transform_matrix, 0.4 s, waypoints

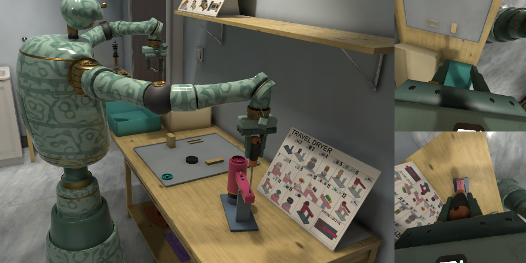R 457 -621 313, 0 0 -100, -97 23 0, 33. L 445 224 391, 0 -1 -100, -100 -1 0, 50. Base. Camera -168 -1437 792, 43 82 -38, 89 -45 3
right matrix: -0.233 -0.972 0.002 0.457 -0.972 0.233 0.004 -0.621 -0.005 -0.001 -1.000 0.313; gripper: 0.033
left matrix: 0.008 -1.000 -0.002 0.445 -1.000 -0.008 -0.009 0.224 0.009 0.002 -1.000 0.391; gripper: 0.050
base: 0.000 0.000 0.000

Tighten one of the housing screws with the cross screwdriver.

right matrix: -0.610 -0.792 0.003 0.456 -0.792 0.610 0.002 -0.620 -0.003 -0.002 -1.000 0.313; gripper: 0.023
